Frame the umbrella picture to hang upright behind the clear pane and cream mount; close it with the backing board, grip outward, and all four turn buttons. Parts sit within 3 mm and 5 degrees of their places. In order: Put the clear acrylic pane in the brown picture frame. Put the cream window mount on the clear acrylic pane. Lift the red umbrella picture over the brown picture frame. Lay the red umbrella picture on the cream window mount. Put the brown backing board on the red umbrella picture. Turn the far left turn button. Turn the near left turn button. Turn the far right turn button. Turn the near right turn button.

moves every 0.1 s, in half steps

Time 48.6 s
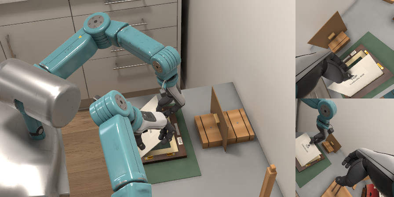C547 R493728422500600500591500542041t515519624i521575625m504575625e484698342 L499769481447584490418446483008t515467625i521446626m504442625e451720531

L519522505499508487500t501508499i500485498m500492500
L522536504502504486500t500503500i500492499e498510506
L520546503502500484500i500499500e498514508
L516548502502500484500t500498500e495516511
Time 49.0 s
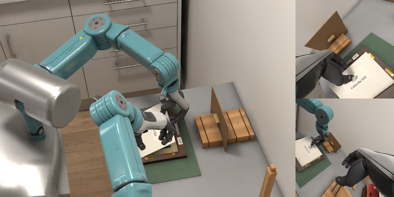C547 R493728422500600500591500542041t515519624i521575625m504575625e484698342 L504777482456589492412455484023t515472625i521434625m504435625e451723533

L510544503504500486500
L506538502503500488500
L502530501500500492500
L502520501500500494500
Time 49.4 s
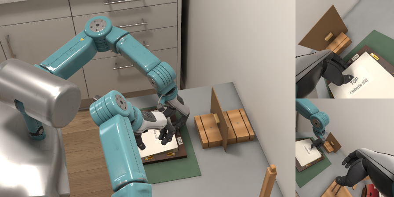C547 R493728422500600500591500542041t515519624i521575625m504575625e484698342 L506784482462592493409462484021t515471624i521435625m504435625e450726534

L506510502
L512502503
L514496504
L512492501
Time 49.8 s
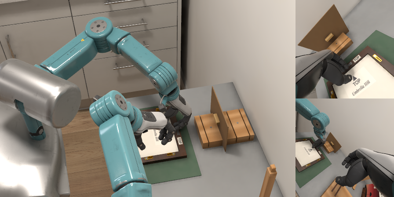C547 R493728422500600500591500542041t515519624i521575625m504575625e484698342 L508785483463593493409462484021t515471624i521435625m504435625e451727534

hold
hold
hold
L501474498502500494500t500499500i500502500m500501500
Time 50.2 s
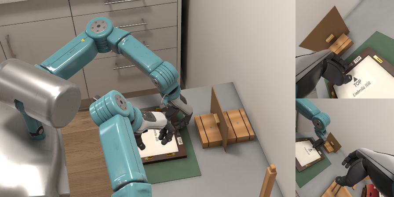C547 R493728422500600500591500542041t515519624i521575625m504575625e484698342 L508784483463593493409463484021t515471624i521435625m504435625e451727534

L499448498503500488500t500497500
L497424495503500482500t500499500m500502500
L499410496503500480500t500499500i500501500m500501500e479452503
L507404496504500476500t500495499i500504499m500502500
